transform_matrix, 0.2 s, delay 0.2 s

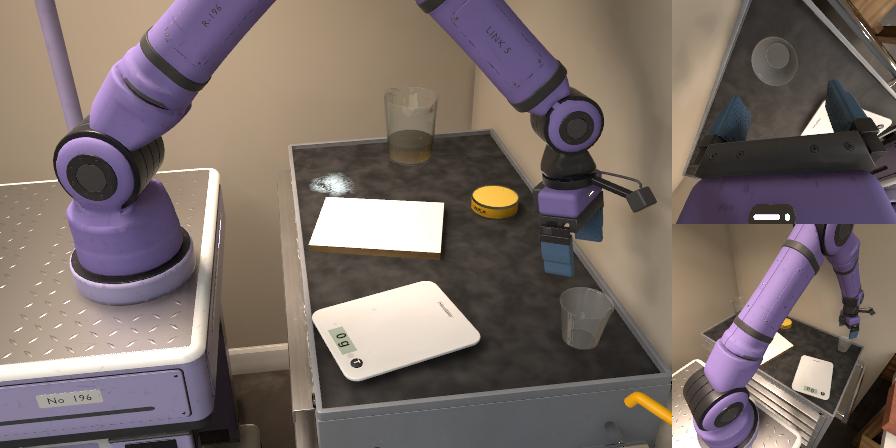R 874 -240 163, 14 -14 -98, -70 -72 0, 94. Camera 479 -1017 714, 7 85 -52, 99 -10 -4
matrix: 0.704 -0.696 0.142 0.874 -0.681 -0.719 -0.142 -0.240 0.201 0.003 -0.980 0.163; gripper: 0.094

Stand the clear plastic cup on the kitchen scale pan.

matrix: 0.697 -0.702 0.147 0.889 -0.687 -0.712 -0.146 -0.238 0.207 0.000 -0.978 0.144
